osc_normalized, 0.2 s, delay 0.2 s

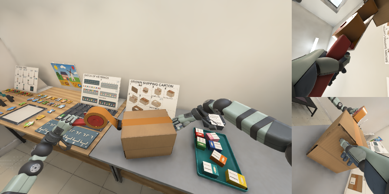R 553 -47 135, -2 10 -99, -16 98 10, 0, tips 54 80 67, 19 68 88, 4 71 93, -11 66 88. L 406 500 222, 99 6 12, 5 65 -76, 0, tips 49 -52 87, 17 -30 91, 3 -21 66, -6 -16 63. Base. Head 17 32. Camera 139 29 587, 81 25 -53, 30 -95 0

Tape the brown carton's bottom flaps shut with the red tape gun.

[-0.001, -0.003, 0.000, -0.007, -0.001, 0.006, 1.00, 0.000, 0.000, 0.000, 0.000, 0.000, 0.000, 0.000, 0.000, 0.000, 0.000, 0.000, 0.000, 0.003, -0.003, 0.000, 0.000, 0.000, 0.000, 1.00, 0.000, 0.000, 0.000, 0.000, 0.000, 0.000, 0.000, 0.000, 0.000, 0.000, 0.000, 0.000, 0.000, 0.000, 0.000, 0.000, 0.000]
